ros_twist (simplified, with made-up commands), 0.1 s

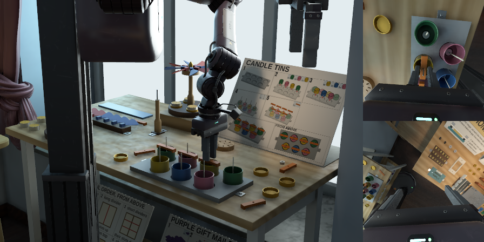R 393 -473 494, 0 0 -100, 0 -100 0, 110. L 265 141 70, 0 0 -100, -65 -76 0, 20. Base. Camera 215 -1367 665, -2 95 -31, 100 2 0

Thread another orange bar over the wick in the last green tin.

right_twist: {linear: {x: 0.000, y: 0.000, z: 0.000}, angular: {x: 0.00, y: 0.00, z: 0.00}}
right_gripper: {position: 0.110}
left_twist: {linear: {x: -0.003, y: 0.001, z: 0.017}, angular: {x: 0.00, y: 0.00, z: 0.00}}
left_gripper: {position: 0.020}
cmd_vel: {linear: {x: 0.000, y: 0.000}, angular: {z: 0.00}}
